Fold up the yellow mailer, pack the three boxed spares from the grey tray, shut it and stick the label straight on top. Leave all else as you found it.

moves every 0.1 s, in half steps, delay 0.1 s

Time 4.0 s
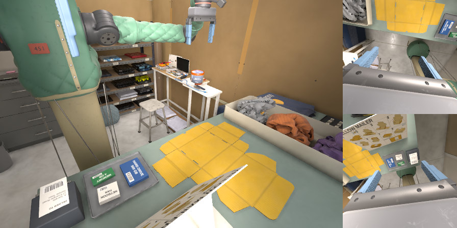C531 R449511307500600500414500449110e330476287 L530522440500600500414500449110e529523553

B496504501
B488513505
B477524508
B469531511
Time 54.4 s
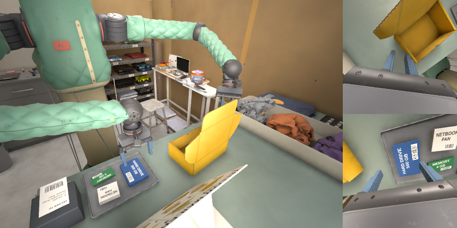C531 R464623364502600497417500444099e356542312 L565597413486589457403497524027e548520556

Re473498493 L544456498500538500500
R504504500 L542460498500536502500
L541464494500538502500
L536470481500538502500
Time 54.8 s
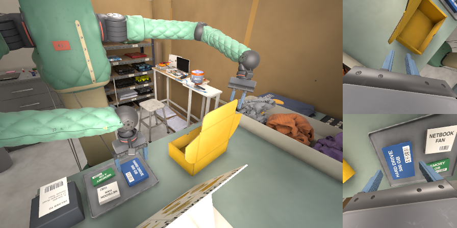C531 R460625361500600499417500444099e351544312 L574587413474589463414496550031e550519551

L529478471500536502500e517494445
L520488460500534500500e518494437
L514496461502530500500e514504443
L509502471502520500500e510506455
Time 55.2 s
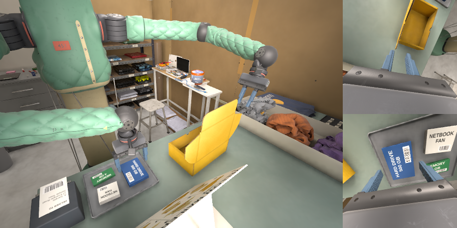C531 R460625361500600499417500444099e351544312 L579581406465589471430495571031e553519540

L508504483500512500500
hold
L504502498
hold
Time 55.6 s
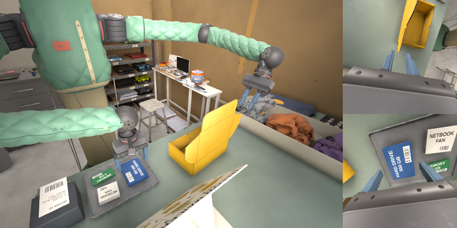C531 R460625361500600499417500444099e351544312 L579581403462589474436495577031e555521533

hold
R500526498502500500500
R498546498
R500552498e486520503
